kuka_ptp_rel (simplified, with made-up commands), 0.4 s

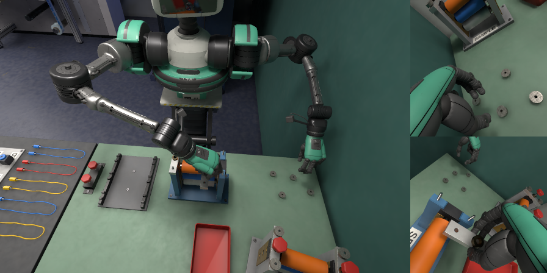R joints 101 22 -99 92 113 -50 -25, 434 91 244, 0 -1 -100, 4 100 -1, 19, tips 15 27 124, 24 60 125, 6 61 125, -10 43 56, -22 42 51. L joints 105 125 -119 124 73 -43 1, 307 472 117, 0 0 -100, -100 3 0, 33, tips 15 -23 125, 24 -70 126, 7 -71 125, -10 -41 66, -21 -39 60. Torso joints 361. Base. Camera 775 98 849, -62 -3 -78, -6 100 1

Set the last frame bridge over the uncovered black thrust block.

R: PTP_REL {A1 4.39, A2 -5.94, A3 -1.86, A4 4.49, A5 -3.36, A6 4.38, A7 12.58}
R: GRIP(3.9)
L: PTP_REL {A1 0.00, A2 -0.01, A3 0.07, A4 0.17, A5 -0.17, A6 -0.11, A7 0.23}
L: GRIP(33.1)
